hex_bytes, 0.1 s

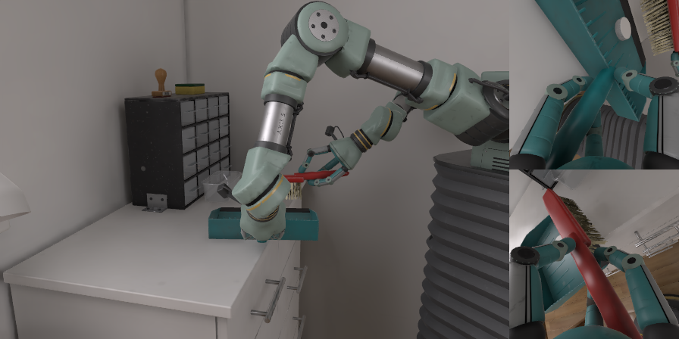R 153 273 1041, -76 64 11, 65 74 18, 19, tips 0 -36 146, 7 5 146, -7 4 146. L 20 325 796, 4 63 78, 4 -78 62, 18, tips 0 38 146, 8 -3 147, -4 -2 148. Camera 357, 0 23 97, 100 0 0

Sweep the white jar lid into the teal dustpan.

8D28208047D887C865F8D800800800800800800800800800800800800800800800E778008008007EC8077F980E8077F4
